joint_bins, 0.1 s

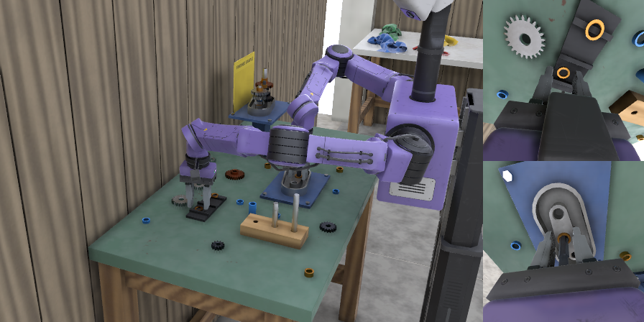R joints 106 28 74 118 72 90 -24, 378 -33 53, 0 0 -100, 99 -10 0, 33. L joints 103 30 63 69 -45 -90 -23, 616 207 30, 0 0 -100, -99 -10 0, 37. Torso joints 714. Base. Camera 96 1508 807, 26 -87 -42, -95 -30 2

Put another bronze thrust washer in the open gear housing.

128 128 128 127 128 128 127 89 126 127 129 126 127 128 127 101 128 128 128 128
